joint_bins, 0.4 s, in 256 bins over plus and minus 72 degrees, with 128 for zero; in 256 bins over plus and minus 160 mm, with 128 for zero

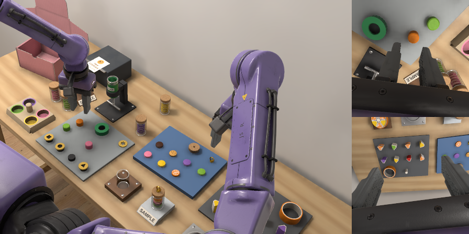R joints 147 70 58 99 57 140 154, 440 -389 308, 0 0 -100, 0 100 0, 94. L joints 138 10 23 101 -18 -54 70, 504 147 79, 0 0 -100, -34 94 0, 32. Torso joints 687. Base. Camera -163 -599 983, 62 38 -69, 57 -82 7

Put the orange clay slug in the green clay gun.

128 128 128 128 128 128 128 255 127 127 127 130 126 132 127 86 128 128 128 128
